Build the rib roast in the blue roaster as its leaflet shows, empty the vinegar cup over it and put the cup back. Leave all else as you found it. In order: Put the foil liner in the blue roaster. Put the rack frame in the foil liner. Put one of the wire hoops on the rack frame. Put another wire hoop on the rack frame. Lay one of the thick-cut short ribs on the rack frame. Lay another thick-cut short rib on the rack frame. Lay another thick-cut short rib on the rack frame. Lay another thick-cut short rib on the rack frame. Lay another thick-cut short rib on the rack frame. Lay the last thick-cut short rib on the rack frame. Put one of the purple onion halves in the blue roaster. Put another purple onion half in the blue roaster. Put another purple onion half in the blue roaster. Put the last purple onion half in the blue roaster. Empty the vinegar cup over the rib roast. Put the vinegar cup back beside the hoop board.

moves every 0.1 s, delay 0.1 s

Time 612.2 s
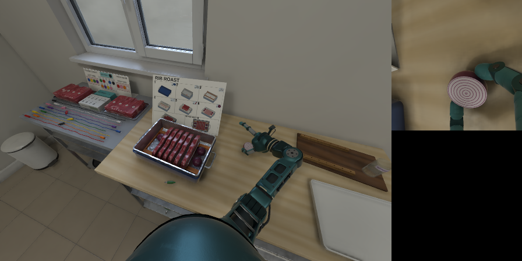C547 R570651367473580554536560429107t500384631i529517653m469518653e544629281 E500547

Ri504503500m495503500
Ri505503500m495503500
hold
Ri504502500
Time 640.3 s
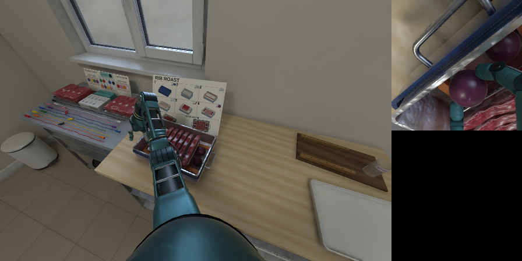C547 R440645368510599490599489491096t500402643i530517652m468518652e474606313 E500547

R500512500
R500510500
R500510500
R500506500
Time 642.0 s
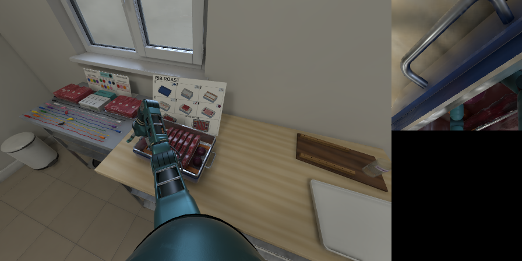C547 R440653368509599490599490491114t500378628i533519652m468518653e475609312 E500547

Rt500501500
R500499500t500499500m498501500
R500495500
R500489500
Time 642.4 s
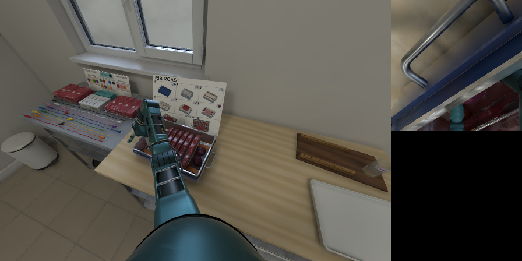C547 R440652368509599490599490491117t500379628i534520652m466520652e475609312 E500547

R500484500
R500479500
R500472500
R500466500
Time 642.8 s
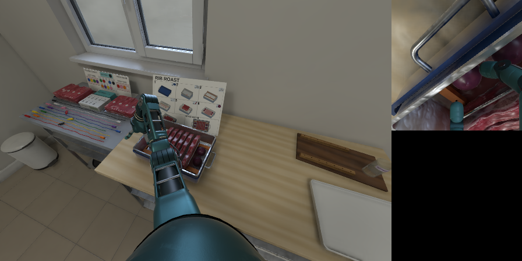C547 R439645368509599490599490491118t500378627i535520652m465520652e474607313 E500547

R500466500
R501473500
R501485500
R500494500
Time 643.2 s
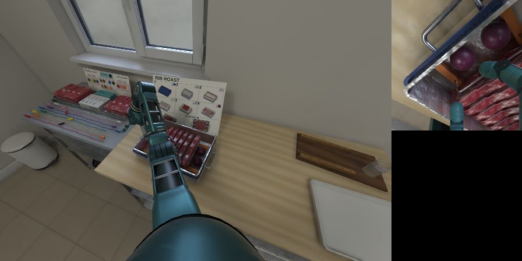C547 R440632368509599490599490491118t500378627i535520652m465520652e473601316 E500547

hold
hold
R510490503502501500500t500524519i510506500m490506500
R522481506504503501500t500546526
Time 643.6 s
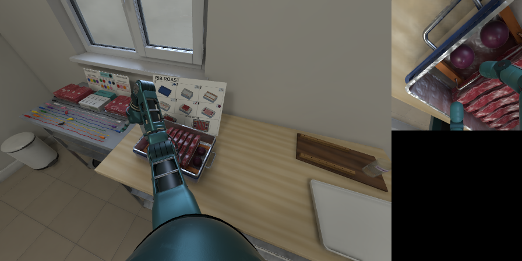C547 R440631368509599490599490491118t500378627i535520652m465520652e473601316 E500547

R537484509507504502500t500546522
R547493511510505502500t500531509
R553498513511506501500t500519501
R553499513511506501500t500516500
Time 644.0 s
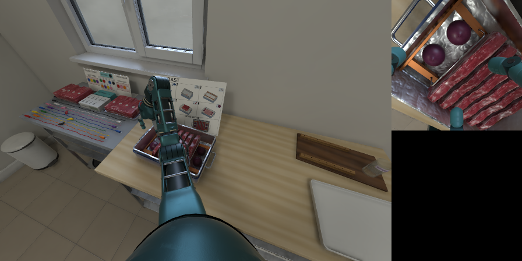C547 R456625373506600503598495483100t500428653i544525652m456526652e481605317 E500547

R553499512511506501500t500515500
R553499512511506500500m501500500
R554499511511506499500t500507500i489494499m511494499
R553498510511506498500t500500499i500500501m500500501
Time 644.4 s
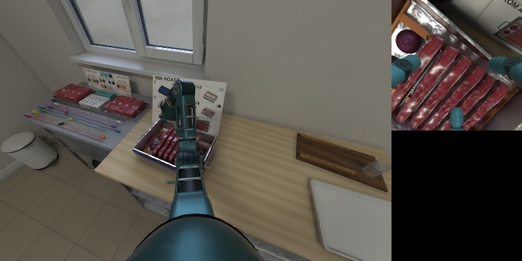C547 R479625379506598519596499474089t500444653i544526652m456525652e495612315 E500547

R553499509511506497500t500504500m498501500
R553499509512506497500
R553499509512506497500
R553499508511506496500
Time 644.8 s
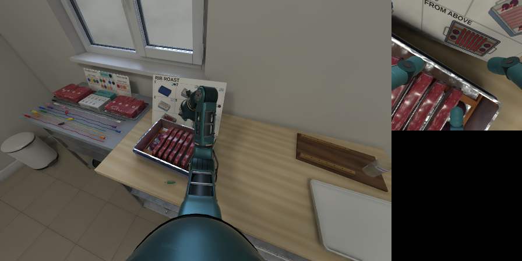C547 R503624383511593534594502465085t500448653i544525653m456525652e507617311 E500547

R554499507510506495500
R554499506511507495500
R553499505511507495500
R553499505510507494500
